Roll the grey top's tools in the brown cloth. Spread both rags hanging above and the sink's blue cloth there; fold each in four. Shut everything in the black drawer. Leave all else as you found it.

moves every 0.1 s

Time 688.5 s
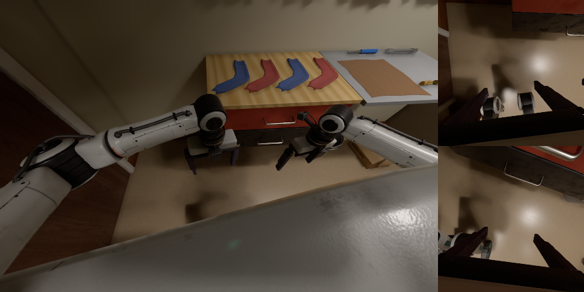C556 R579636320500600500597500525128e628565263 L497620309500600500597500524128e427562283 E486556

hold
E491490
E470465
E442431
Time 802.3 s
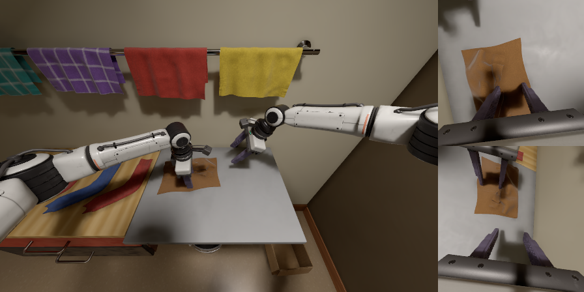C542 R517613365456586525499472596069e593532295 L471631343499599512509512401060e410557292 E500542

hold
hold
hold
hold
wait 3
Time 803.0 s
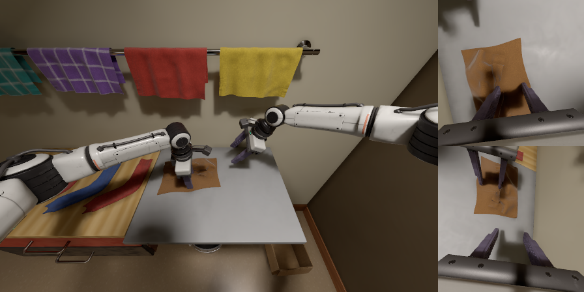C542 R517613365456586525499472596069e593532295 L471631343499599511509511401060e410557292 E500542

R499500500500500500495 L499506498501501500497
R496500499 L499503497
R493499496500500500484 L498499497500500501492
R489499494 L498494498500500501490
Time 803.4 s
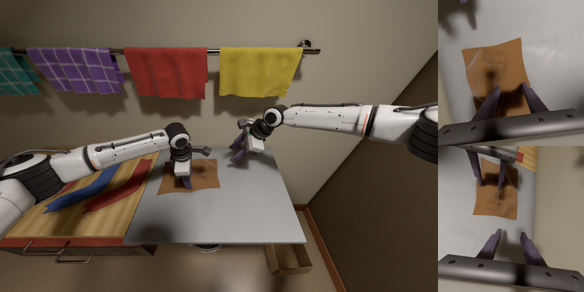C542 R515613364456586525499472596053e593532295 L470630342499599511508511401054e409557292 E500542

R485498492500500500486e494493502 L498488499501501500500
R483498491e492493503 L496484501
R481499492500499500493e492494502 L495485502502501499490
R481501494500500500500e487496505 L493488505503502496500
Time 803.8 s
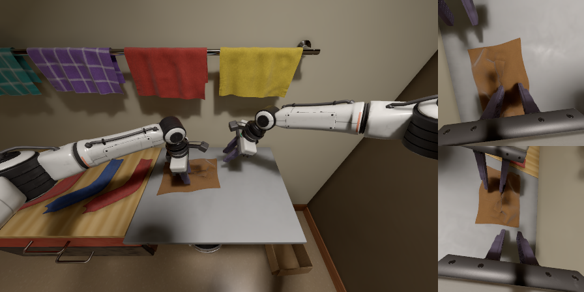C542 R507613360456586525499472596032e590529296 L468624343500599514506514401040e406555291 E500542

R479501496501501499493e484493505 L490490509505503492491
R479502496501500498500 L489492511506504491500
R480503496501500498494 L488493512506504491490
R480503498501501498500 L488493512506504491500
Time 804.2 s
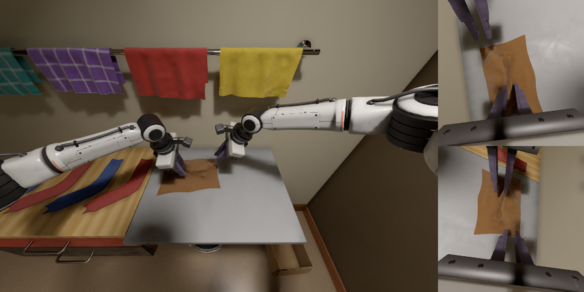C542 R498614359459587526499471596019e582527298 L463620348515596522503522402021e397554285 E500542

R480502498501501498494 L489492511506504491493
R481502498501501498500 L490493510506504492500
R484502498501500498497 L491494509505504493496
R487502498501500499500 L492495507504503494500
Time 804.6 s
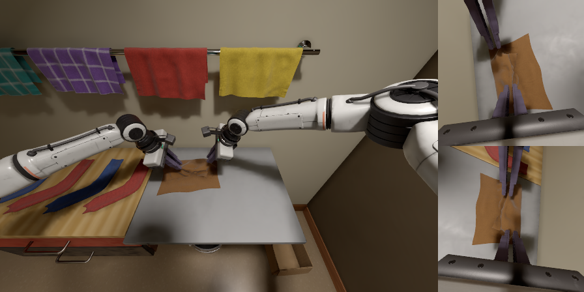C542 R491615358461588528499470595010e574527300 L459618351526592528501529404010e389555279 E500542

R490501498 L494496506503502496500
R495500499 L497498503
R498500500 L499499501501500499500
hold
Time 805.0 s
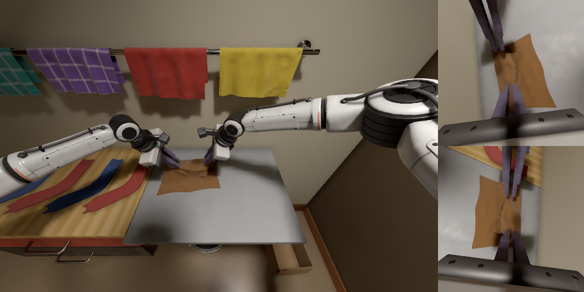C542 R488615358462588528499469595010e572527300 L458616353530590530500532405010e387555277 E500542

hold
L500501500
R499502501501500499500e495496500 L500502502
R497503503 L500503503499500500500
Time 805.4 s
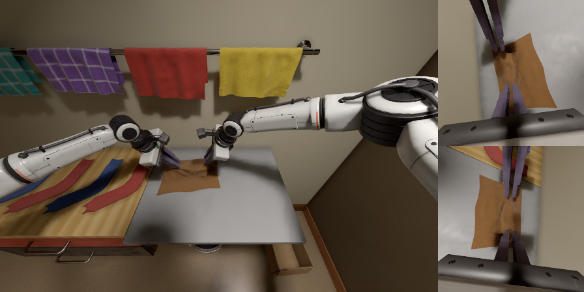C542 R487615358462588529499468595010e571526301 L458617353531590530500532405010e387555277 E500542

R497504503502500500500 L500503504
R497505502 L500503504
R496504502501500500500 L500503504
R496503503502500500500 L499503504
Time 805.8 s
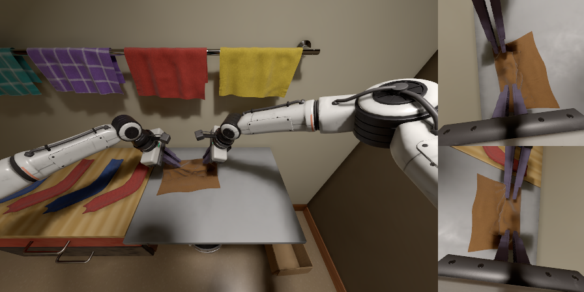C542 R486617359462587531499466594010e569527301 L457618355531590530500531405010e388556278 E500542

R497503503 L499503504
R497504503502500500500 L500503503
R497504503 L500503504
R497504503501500500500 L499503504
